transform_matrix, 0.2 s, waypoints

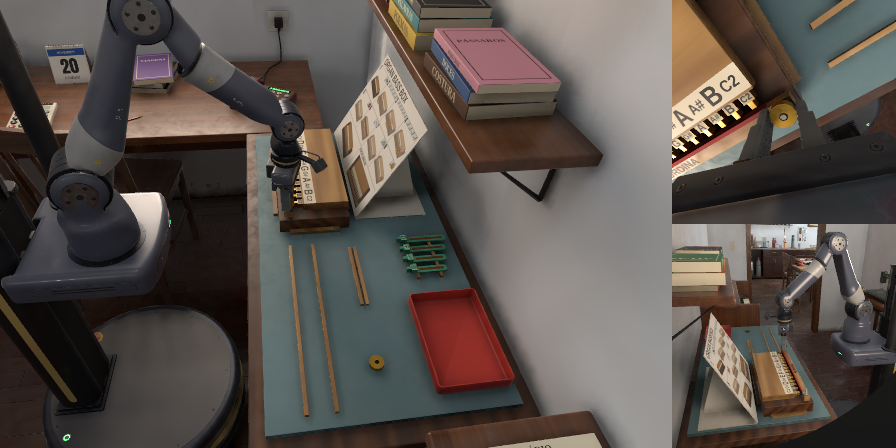R 469 78 98, -1 0 -100, -26 -97 1, 29. Base. Camera 444 -788 830, 12 72 -68, 99 -13 4
matrix: 0.966 -0.260 -0.011 0.469 -0.260 -0.966 -0.004 0.078 -0.010 0.006 -1.000 0.098; gripper: 0.029
base: 0.000 0.000 0.000

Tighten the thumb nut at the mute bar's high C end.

matrix: 0.742 -0.670 -0.006 0.468 -0.670 -0.742 -0.005 0.077 -0.001 0.008 -1.000 0.097; gripper: 0.023
